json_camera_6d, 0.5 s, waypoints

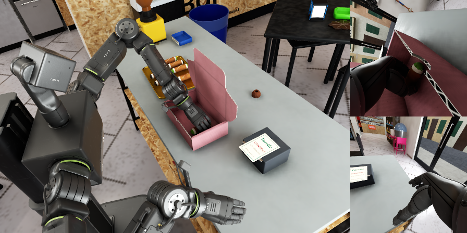R 126 223 682, 28 26 92, 93 16 -33, 81, tips 13 -10 103, 18 89 104, 3 90 105, -11 90 102, -24 88 86. L 108 44 1065, 47 48 74, -44 -59 67, 27, tips 12 -19 105, 17 -59 105, 3 -59 105, -10 -57 102, -23 -55 92. Base. Camera 812, -13 -70 -70
{"right": {"position": [0.126, 0.223, 0.682], "rotation": [0.228, -0.954, 0.196, 0.932, 0.156, -0.327], "gripper": 0.081, "thumb": [0.013, -0.010, 0.103], "index": [0.018, 0.089, 0.104], "middle": [0.003, 0.090, 0.105], "ring": [-0.011, 0.090, 0.102], "little": [-0.024, 0.088, 0.086]}, "left": {"position": [0.108, 0.044, 1.065], "rotation": [-0.762, 0.644, 0.064, -0.443, -0.592, 0.673], "gripper": 0.027, "thumb": [0.012, -0.019, 0.105], "index": [0.017, -0.059, 0.105], "middle": [0.003, -0.059, 0.105], "ring": [-0.010, -0.057, 0.102], "little": [-0.023, -0.055, 0.092]}, "base": [0.000, 0.000, 0.000]}

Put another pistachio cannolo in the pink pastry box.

{"right": {"position": [0.127, 0.224, 0.682], "rotation": [0.228, -0.954, 0.197, 0.932, 0.156, -0.327], "gripper": 0.081, "thumb": [0.013, -0.010, 0.103], "index": [0.018, 0.089, 0.104], "middle": [0.003, 0.090, 0.105], "ring": [-0.011, 0.090, 0.102], "little": [-0.024, 0.088, 0.086]}, "left": {"position": [0.109, 0.044, 1.065], "rotation": [-0.762, 0.644, 0.064, -0.443, -0.592, 0.673], "gripper": 0.040, "thumb": [0.012, -0.013, 0.105], "index": [0.017, -0.066, 0.105], "middle": [0.003, -0.066, 0.106], "ring": [-0.010, -0.067, 0.102], "little": [-0.023, -0.069, 0.092]}, "base": [0.000, 0.000, 0.000]}
